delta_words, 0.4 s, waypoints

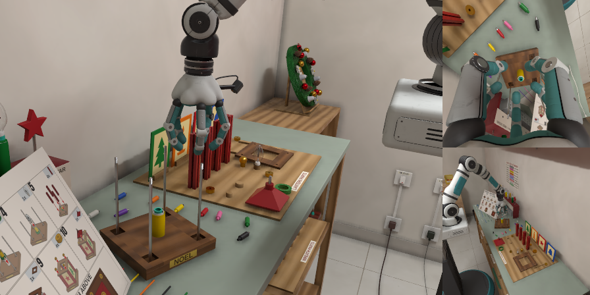R -37 304 866, 0 100 -1, -39 -1 -92, 59, tips 0 -38 146, 36 -12 147, 22 30 147, -22 30 147, -36 -12 147. Base. Camera 526, 2 34 94, 100 -6 0

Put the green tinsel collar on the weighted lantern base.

R right 103 down 55 away 100 cw 2 close 1t500500500i500500500m500500500r500500500l500500500 B500500500
